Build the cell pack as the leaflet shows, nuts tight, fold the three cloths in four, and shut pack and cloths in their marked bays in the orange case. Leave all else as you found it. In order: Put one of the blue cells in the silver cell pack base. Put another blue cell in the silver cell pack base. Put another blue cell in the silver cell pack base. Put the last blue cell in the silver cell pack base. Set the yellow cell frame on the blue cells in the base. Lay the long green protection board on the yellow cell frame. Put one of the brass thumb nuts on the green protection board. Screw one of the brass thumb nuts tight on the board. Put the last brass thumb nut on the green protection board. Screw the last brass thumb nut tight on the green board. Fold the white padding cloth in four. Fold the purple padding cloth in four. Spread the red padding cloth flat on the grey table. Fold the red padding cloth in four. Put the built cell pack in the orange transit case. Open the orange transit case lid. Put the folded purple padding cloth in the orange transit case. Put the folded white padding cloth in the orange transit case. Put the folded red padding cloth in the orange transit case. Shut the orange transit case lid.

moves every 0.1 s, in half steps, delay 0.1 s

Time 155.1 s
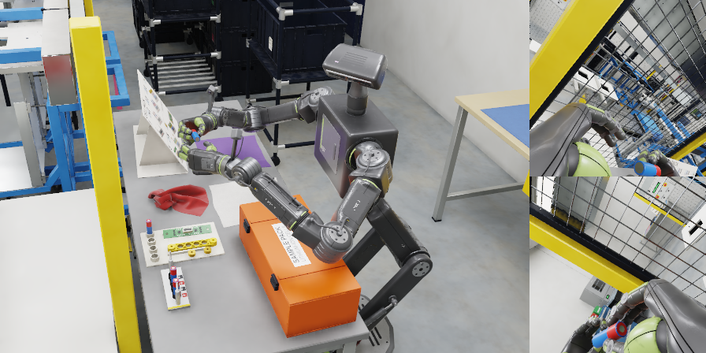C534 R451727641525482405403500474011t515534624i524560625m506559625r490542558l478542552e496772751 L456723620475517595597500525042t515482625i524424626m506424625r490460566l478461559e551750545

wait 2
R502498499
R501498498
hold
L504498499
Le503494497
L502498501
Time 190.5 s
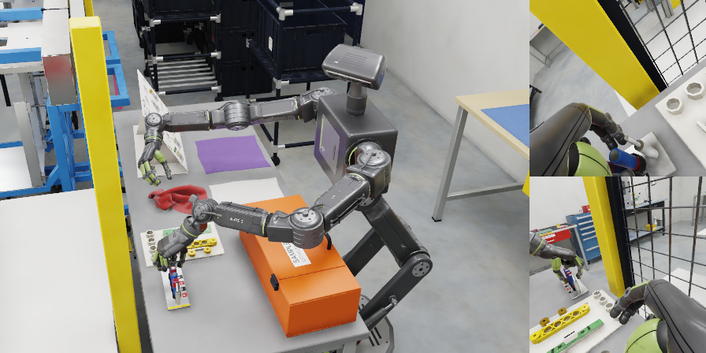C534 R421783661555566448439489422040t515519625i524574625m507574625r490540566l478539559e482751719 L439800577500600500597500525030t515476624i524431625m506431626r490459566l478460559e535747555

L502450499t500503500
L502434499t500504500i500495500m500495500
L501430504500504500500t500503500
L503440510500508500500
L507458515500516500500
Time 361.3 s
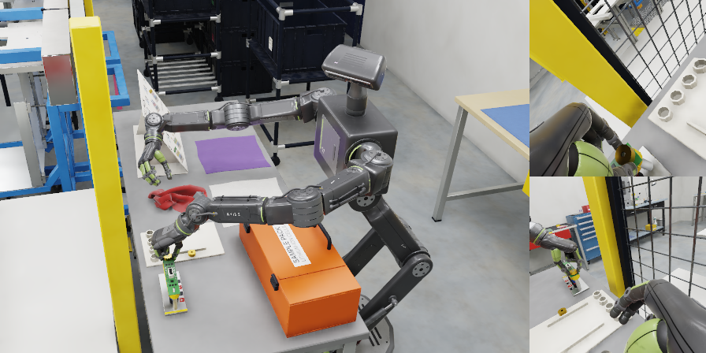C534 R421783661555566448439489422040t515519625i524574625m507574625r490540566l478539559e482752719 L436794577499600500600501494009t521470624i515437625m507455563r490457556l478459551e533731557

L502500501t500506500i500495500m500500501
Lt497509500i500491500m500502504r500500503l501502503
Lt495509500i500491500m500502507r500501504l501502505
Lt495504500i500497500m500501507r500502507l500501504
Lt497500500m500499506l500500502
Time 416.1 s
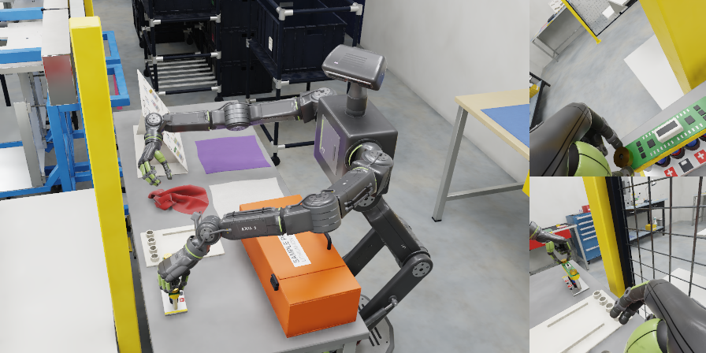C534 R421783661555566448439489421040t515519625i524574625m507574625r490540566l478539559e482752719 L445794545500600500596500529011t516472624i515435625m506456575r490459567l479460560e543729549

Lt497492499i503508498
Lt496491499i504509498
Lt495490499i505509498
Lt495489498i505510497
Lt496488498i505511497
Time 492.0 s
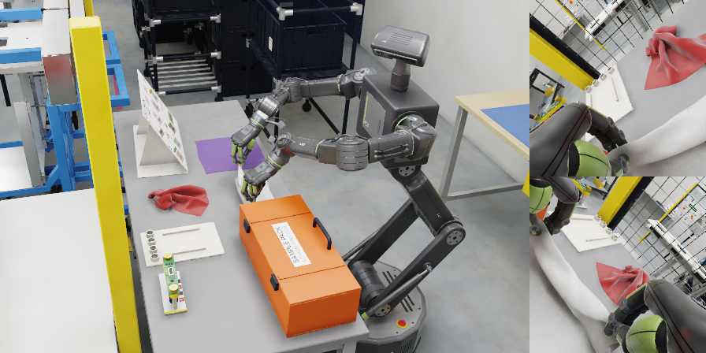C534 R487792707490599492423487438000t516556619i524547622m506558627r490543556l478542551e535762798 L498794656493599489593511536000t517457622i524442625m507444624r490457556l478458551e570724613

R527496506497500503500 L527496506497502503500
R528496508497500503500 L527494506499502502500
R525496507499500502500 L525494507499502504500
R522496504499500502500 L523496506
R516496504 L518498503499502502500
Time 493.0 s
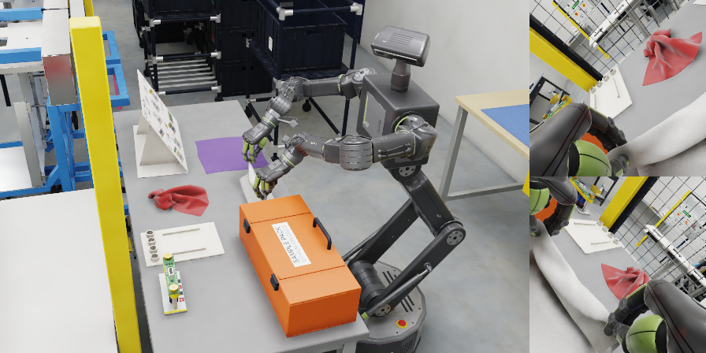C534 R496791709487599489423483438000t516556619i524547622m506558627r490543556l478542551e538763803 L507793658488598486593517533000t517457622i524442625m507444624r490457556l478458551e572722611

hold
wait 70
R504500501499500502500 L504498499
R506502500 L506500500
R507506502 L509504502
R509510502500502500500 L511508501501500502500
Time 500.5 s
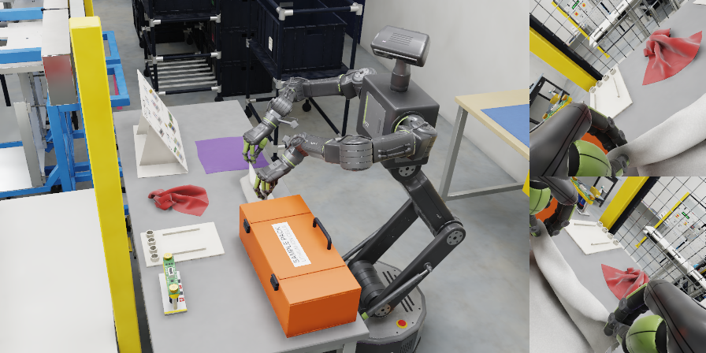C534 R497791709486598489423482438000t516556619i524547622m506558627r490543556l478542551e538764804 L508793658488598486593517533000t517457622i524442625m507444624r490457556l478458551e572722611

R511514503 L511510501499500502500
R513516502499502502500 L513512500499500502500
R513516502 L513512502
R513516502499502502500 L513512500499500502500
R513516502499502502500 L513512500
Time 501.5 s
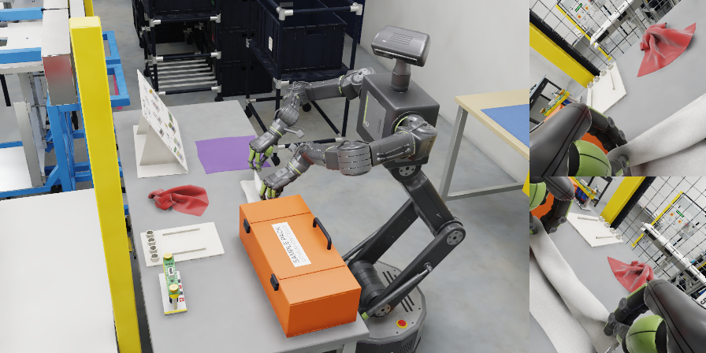C534 R502801710484598487422479441000t516556619i524547622m506558627r490543556l478542551e542769806 L512801659485598485592520533000t517457622i524442625m507444624r490457556l478458551e572726610

R502518499 L504514499
R502518499 L502516499
R502518499e500502500 L502516499
R502518499 L504514499
R500516500 L504514499
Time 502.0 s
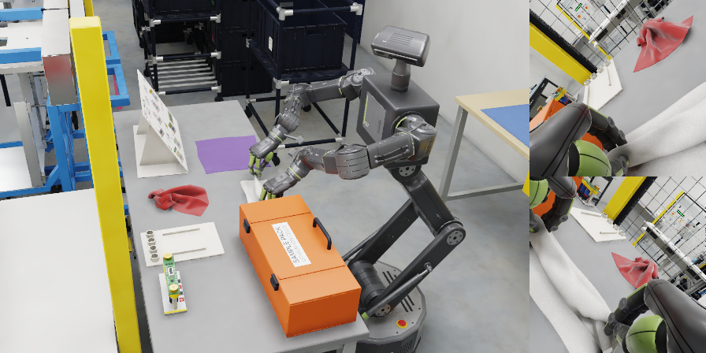C534 R502807710483598488422479441000t516556619i524547622m506558627r490543556l478542551e543771806 L513806658484597484592520533000t517457622i524442625m507444624r490457556l478458551e571730611

R502514499 L504512499
R502510499 L502508501
R502506499
L502500499
hold
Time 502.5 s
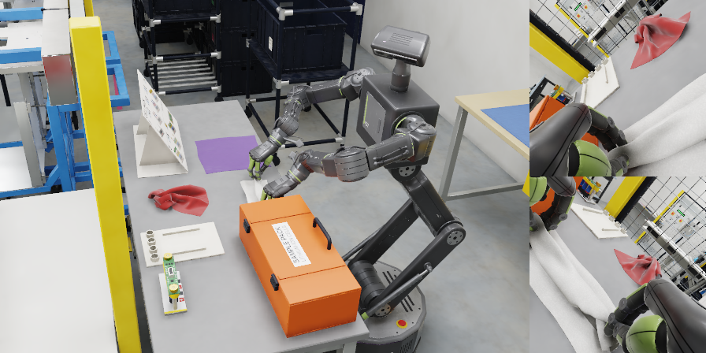C534 R502810710483598488422479441000t516556619i524547622m506558627r490543556l478542551e544773806 L513809659484597484592520533000t517457622i524442625m507444624r490457556l478458551e570732611

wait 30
Rt504522485m499477487
Rt502511493i497494497m500483491r500499502l501499502 L502496499
Rt500493502i500503501m500492496r500498507l500499503
Rt499482505i501508502m500497498r500498506l500499505
Rt498480506i501507502m499497498l500499504
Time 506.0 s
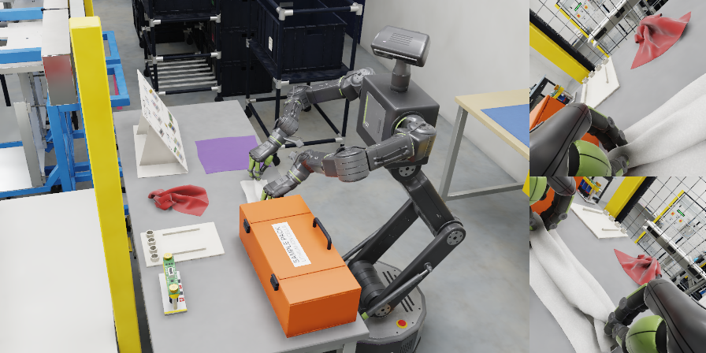C534 R502810710483598488422479441000t516555619i524549623m506559627r490541560l478541553e544773806 L513808658484597484592520533000t517457622i524442625m507444624r490457556l478458551e570732611

Rt499477507m501497498r500500502
Rt500472507i501511503m501499497r500500502l500500502
R502496499t501469507r500500502l500500502 Lt500494498i499505498m499503498r500502502l500500501
Rt503476504r500500502 L502496499t499503501i500501500m500499500r500501503l501502505
Rt501501500m500501501r500500502 Lt498508503i500499501m500497502r500501506
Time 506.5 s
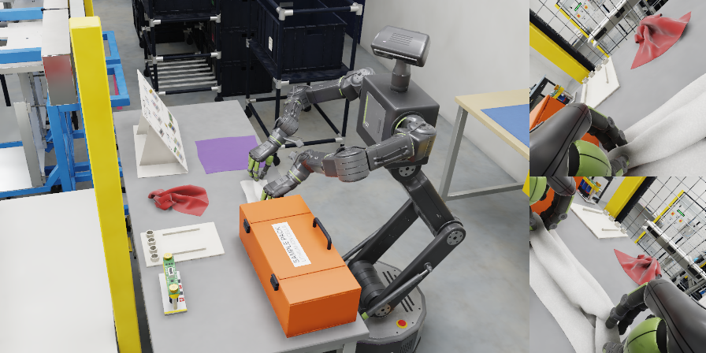C534 R502810710483598488422479441017t515526626i524558625m507558624r490540564l478540558e544773806 L513808658484597484592520533000t517457622i524442625m506443624r490458557l478458552e570732611

R502496501t500507498i499504500m500504501l501500501 Lt498512502i500495501m500494501r500501505
Lt499510502l500500502
Rt500503499l500499501 L502496501t500505500i500497500r500500502l500500502
Rt500501500l500499501 Lr500500502
R502496499t500498500i500503500m500503500 Lt500503500i500497500m500497500r500500502
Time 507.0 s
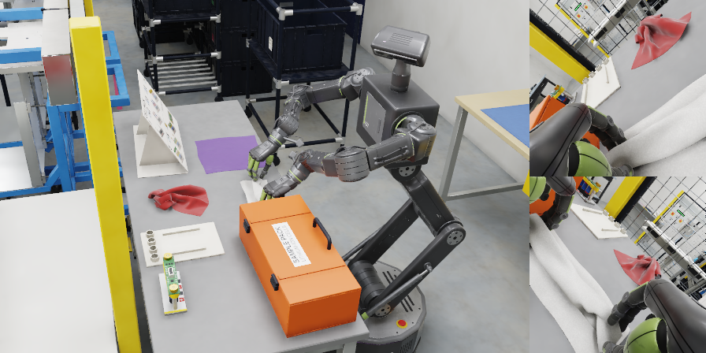C534 R502810710483598488422479441017t515530624i523563625m507562625r490540566l479540559e544773806 L513808658484597484592520533016t515469624i524438625m506437625r490459563l478460557e570732611

L502496499r500500502l500500501
R504494499t500495500i500505500m500506500 L502494499t500506500i500494500m500495500r500500502l500501501
R504492501 L504492501t500504500i500496500
R504490501t500494500i500506500m500506500 L506490500t500506500i500494500m500494500r500501501
R504490501 L506490500l501501501
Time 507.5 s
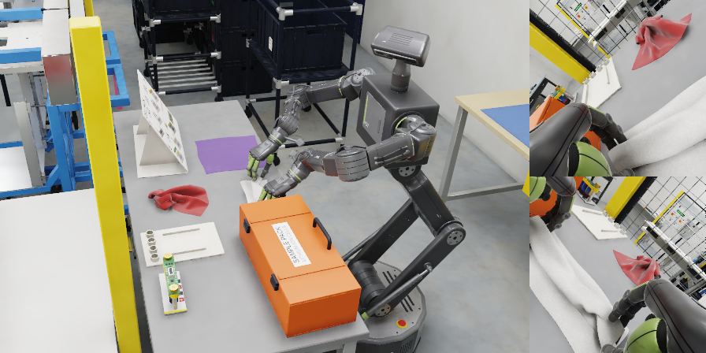C534 R502809710483598488422479441027t515526624i523568625m507568625r490540566l479539560e544772806 L513807659484597484592520533027t515474624i524432625m506432625r490459566l478461559e571731611

R506488500t500495500i500504500m500504500 L505488503t500504500i500496500m500496500
R507482502501500498500t500497500 L505484503502500499500e502484499
R505478503503500497500i500502500 L506478505503500497500t500502500m500498500
R504474501503498497500 L506474505503500495500
R504472499503498495500t500499500m500501500 L506474506505500494500i500499500
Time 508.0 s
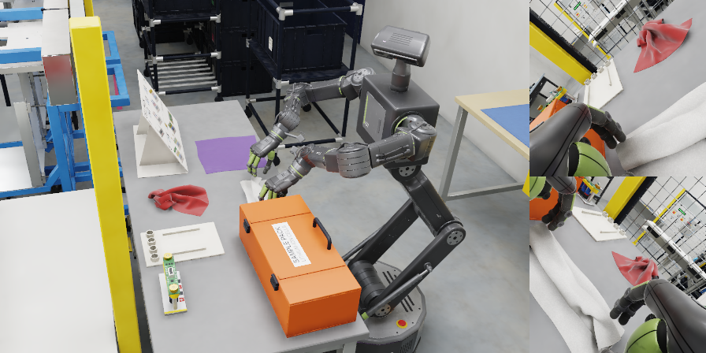C534 R503805711484598489422481441037t515521624i523573625m507573625r490540566l479539560e543771806 L514803659486598486593518533037t515479624i524427625m506427625r490460566l479461560e571728610

R504470501505498494500 L506472506505500496500
R504472501505498494500t500499500i500501500 L506472505503500497500t500501500i500499500m500499500
R504472501503498495500t500499500 L506472505503500495500
R505472503503498497500t500499500m500501500 L504472505505498494500t500502500i500499500
R505470503505498496500t500499500 L504472507505498494500
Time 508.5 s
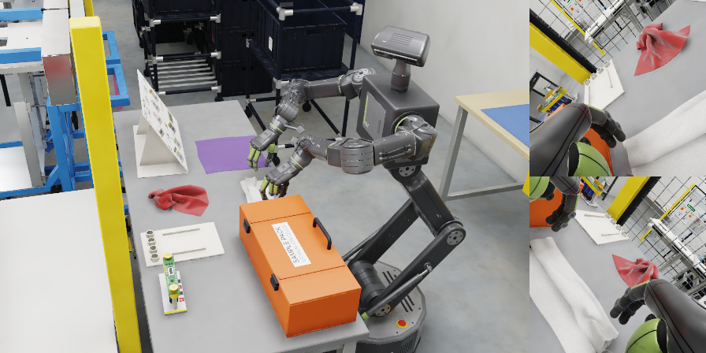C534 R504797711489599492422487439039t515520624i523574625m507574625r490540566l479539560e540766805 L516796661490599489593513534039t514480624i524426625m506426625r490460566l479461560e573724609

R504472501505500494500t500499500i500501500 L504474507503500495500i500499500m500499500
R504476501503500495500 L506476505503500497500e504482501
R504482501 L503480503
hold
hold
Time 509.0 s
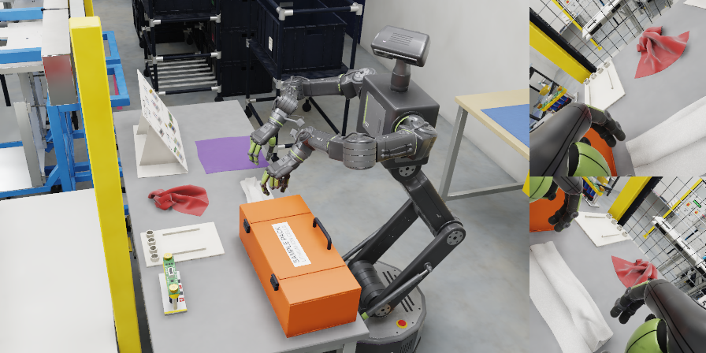C534 R505791711493600494422491438041t515519624i523575625m507575625r490540566l479539560e538763804 L516790662493599492593509535041t514481624i524425625m506425625r490460566l479461560e574720609

L502498499
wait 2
R504500499502492499500
R504504499502486499500 L502500499t501500500m500501500
R503508497500480500500 L502502499502498499500
R503510497500474500500t500499500m500501500 L504504499t500499500i500501500m500501500
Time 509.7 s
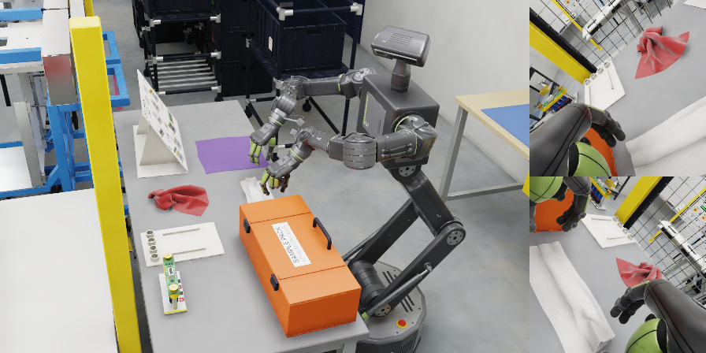C534 R505792711494600495427492433041t515519624i523575625m507575625r490540566l479539560e538762804 L516791662494599492593509535041t515481624i524425625m506425625r490460566l479461560e574720609

R505510496502470499500 L504506501502498499500t500499500
R505510496502470499500 L504508501500496500500
R505510496502470499500 L502510501500494500500t500494499i500503499m500503499r500500499l500499499
R505512496502470499500 L504510501502494499500t500499500i500501500m500500501r500499500l500499500
R505512494502470499500 L504510499502496499500t500494499i500503499m500503499r500500499l500500499
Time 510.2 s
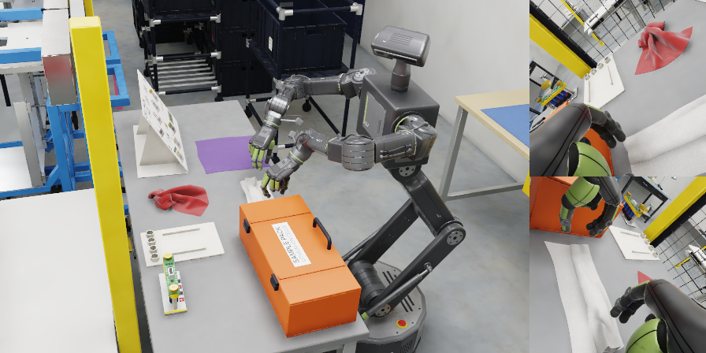C534 R506796710496600495449493414042t515518624i523575625m507576625r490540566l479539560e539762806 L517793663494600493592508539036t515478624i524427625m506427625r490460566l479461559e573721610

R505510494502470499500e495490497 L504510499502496499500t500502500i500499500m500499500r500500501l500500501
R505510494500470500500e497496497 L504512501502494499500t500495499i500502500m500503499r500500499l500500499
R505510496500470500500e498504492 L504512501502494499500t500501501m500501501r500500501l500500501
R505510496502470499500e495502489 L504512501502494499500t500496500m500502500r500500499l501500500
R505510496502472499500i500501500 L504510501502494501500t500501501m500501501r500500501
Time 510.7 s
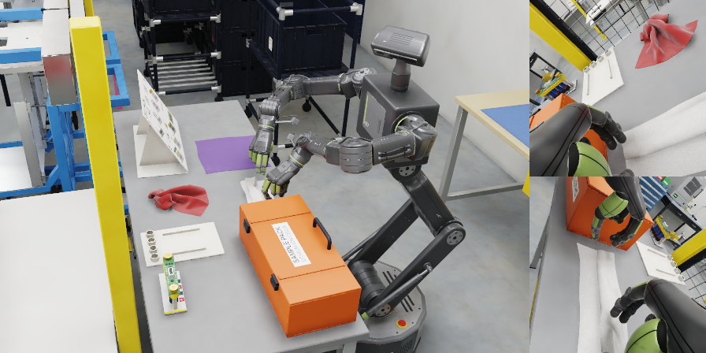C534 R507799708498600495476495403042t515518624i523575625m507576625r490540566l479539560e538761805 L517797663495600495590506543032t515476624i524429625m506429625r490460566l478461559e572724610

R505512496502470499500 L504512499502496499500t500495499i500502500m500503499r500500499
R505512496502470499500 L504512499502496499500t500501500i500499500m500499500r500500501
R505514494502476499500 L504510501502496499500t500495499i500502500m500502499r500500499
R505520496502480499500 L504508501502496499500t500502500i500499500m500499500r500500501
R504530499502488499500 L504504501502496501500t500496500i500502500m500502500r500500499
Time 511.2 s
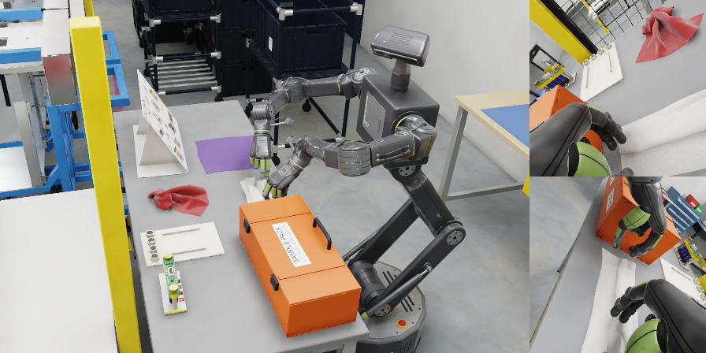C534 R508804707500600496501496400043t515518624i523576625m507576625r490540566l479539560e537762801 L518800663496600497588505548027t515473624i524430625m506430625r490460566l479461559e571726610

R502536499 L502504501t500503501i500499501m500499501r500500501
R502532499 L502502499500498500500t500495500i500503500m500502500r500500499l500500499
R502522501 L502500499t500503500i500501500m500500501r500500501l500500501
R502510501 Lt500503500r500499500
Li500499500r500500501l500500501
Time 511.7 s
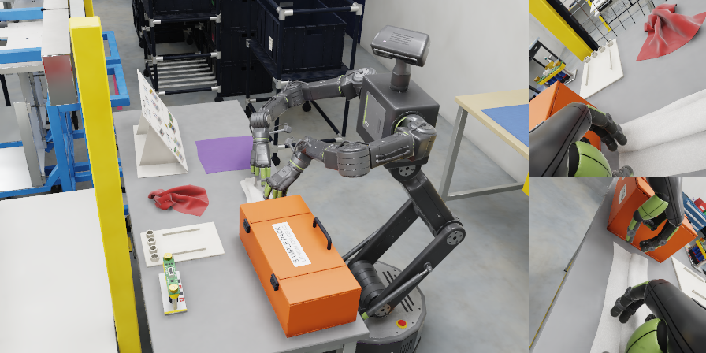C534 R508812707500600497505497400043t515518624i523576625m507576625r490540566l479539560e537766800 L518802663496600497587505549026t515472624i524432625m506431625r490460566l479461560e571727611

hold
hold
R502502499 Lr500500499
R502508499
R502510499
R502506499
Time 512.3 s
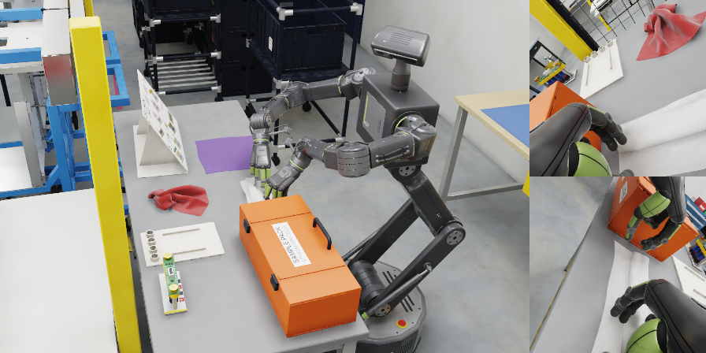C534 R508813707500600497505497400043t515518624i523576625m507576625r490540566l479539560e538767800 L518802663496600497587505549029t515475624i524431625m506431626r490460566l479461560e571727611

R502504499
R502504499
R502506499
R502506499
hold
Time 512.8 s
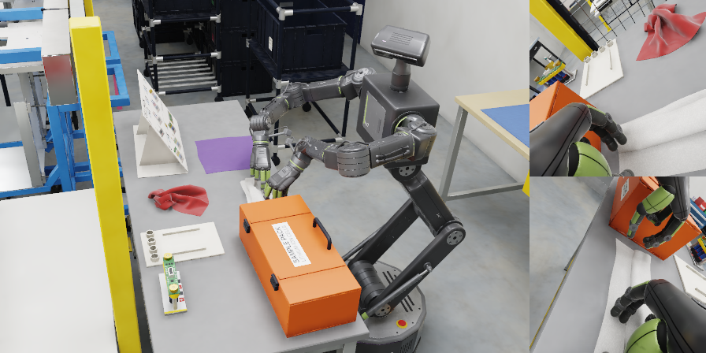C534 R508815707500600497505497400043t515518624i523576625m507576625r490540566l479539560e538768799 L518801663496600497587505549029t515475624i524431625m506431626r490460566l479461560e571727611

L502500499
hold
hold
Rt500503500i500499500m500499500
Rt500509499i500496500m499496499r500500498l500500498
R504504501t500503500i500499500m500499500r499500500l501500500
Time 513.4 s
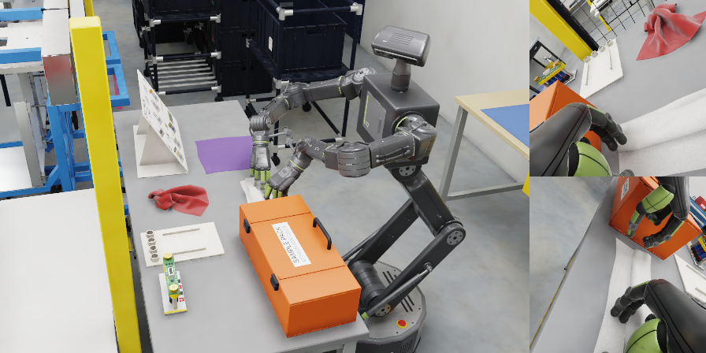C534 R508815707500600497504497400042t515518624i523576625m507575625r490540566l479539560e538767799 L518802663496600497587505549029t515475624i524431625m506431626r490460566l479461560e571728611

Rt501509499i500496500m500496499r500500499l500500499
Rt500502500i500499500m500499500r500500501l500500501
Rt501509499i500495499m500496499r500500499l500500499
Rt501515496i499492498m500492498r500500497l501500497
R504504499t502517496i499491498m500491498
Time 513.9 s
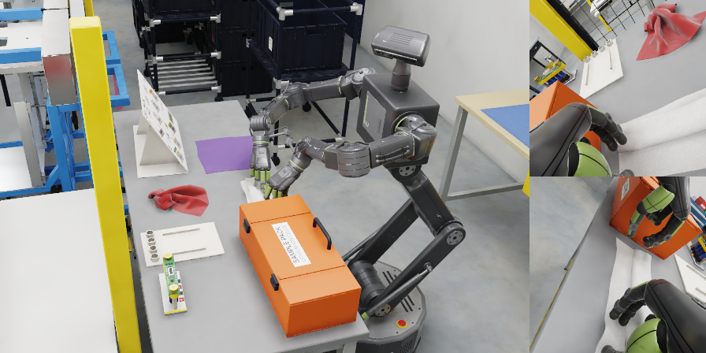C534 R508815707500600497505497400028t515527623i523570625m506571624r490540565l479539559e538768799 L518802663496600497587505549029t515475624i524431625m506431626r490460566l479461560e571728611

R502504499t501513497i499492499m499493499r500500497
Rt500505500r500500497l501501498
R502502501t499498502i500498501m500499501l501501498
Rt499495502i501500501r500500497l500500498
R502504501t499494502r500501497l500500498
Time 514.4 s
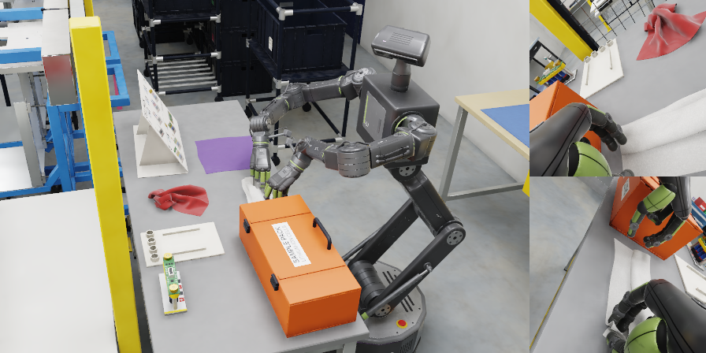C534 R508815707500600497505497400006t516540621i522561624m506562623r490540560l479540554e538768799 L518802663496600497587505549029t515475624i524431625m506431626r490460566l479461560e571728611

Rt500495502i501501501m500500501r500501498l500501498
Rt500495502m500501501r500501500l500501500
Rt499492502i501504501m500503501r500500503l500500503
Rt499488502i501506501m500505501r500499504l500499503
Rt499488502i500507501m500505501r500499507l500499506
Rt500488502i500506501m500504501
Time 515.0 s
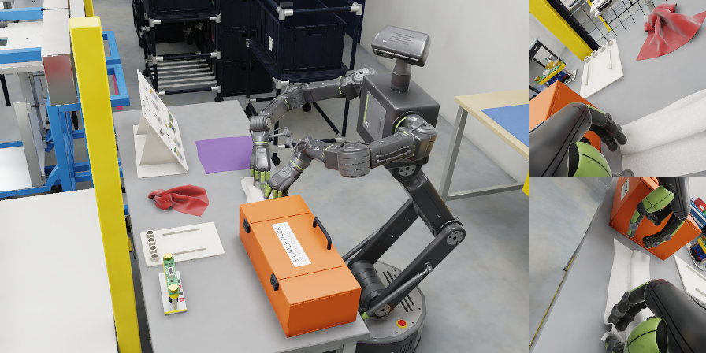C534 R508815707500600496505496400013t515535622i524563624m506565625r491541561l479540555e538768799 L518802663496600497587505549029t515475624i524431625m506431626r490460566l479461560e571728611

R503506503t500488502i500505501r499501503
Rt500490502i500502500m500499500r500500501
R503506503t500491502i500500501m500499500
R503506503t500499501i500498500
Rt501509499i500494499m500496499r500500498l500500498
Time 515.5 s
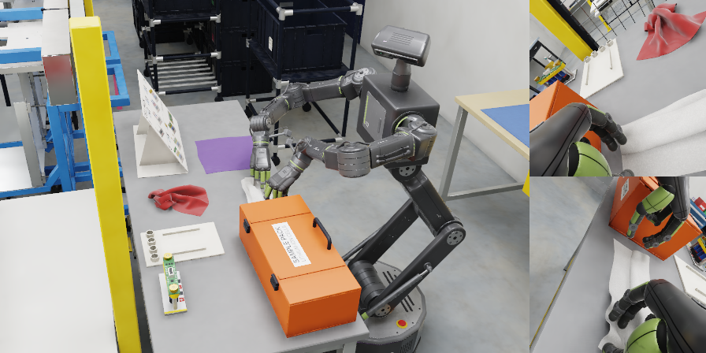C534 R508815707500600497505497400025t515528623i523569625m506567625r490540566l479539559e538768799 L518802663496600497587505549029t515475624i524431625m506431626r490460566l479461560e571728611

R503506503t502517496i499490497m500491497r500500497
Rt502518495i499491498m500491497l501500497
Rt501513495i499493498m500493497r500500497
Rt501507498i500495499m500496499r500500497l501501498
Rt500503500i500497500l500500498
